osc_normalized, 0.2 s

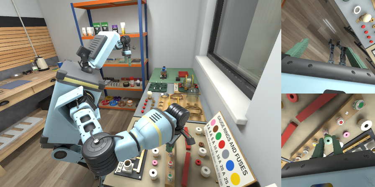R 424 -528 936, -6 8 -100, -91 -42 2, 24. L 478 282 1157, 0 0 -100, 0 -100 0, 110. Base. Camera 164 -874 1461, 30 83 -47, 93 -37 -6

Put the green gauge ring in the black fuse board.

[-0.081, 0.268, 0.036, 0.030, 0.016, 0.068, 0.99, 0.000, 0.000, 0.000, 0.000, 0.000, 0.000, -1.00, 0.000, 0.000, 0.000]
